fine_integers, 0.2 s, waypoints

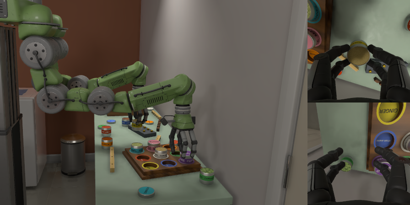R 597 -298 108, 2 -11 -99, -16 98 -11, 68, tips 18 -41 147, 18 43 147, -18 43 147, -18 -42 147. L 486 93 123, 0 1 -100, -42 91 1, 37, tips 19 26 146, 18 -27 146, -18 -26 146, -18 26 146. Base. Camera 244 -1271 515, 23 95 -21, 97 -22 4
59742,-29792,10753,-2591,31101,-1737,6837,1832,-4142,14665,1842,4295,14737,-1842,4324,14709,-1842,-4152,14655,48558,9314,12288,6685,-30689,-114,3664,1912,2584,14607,1842,-2680,14618,-1842,-2620,14632,-1842,2615,14625,0,0,0

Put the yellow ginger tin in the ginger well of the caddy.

55008,-33400,11001,-2624,31266,-1329,6721,1833,-4184,14685,1842,4234,14737,-1842,4160,14692,-1842,-4120,14671,48584,3388,12493,6039,-30804,13,2177,1845,1804,14390,1842,-1531,14319,-1842,-1334,14320,-1842,1427,14320,-12,1,4
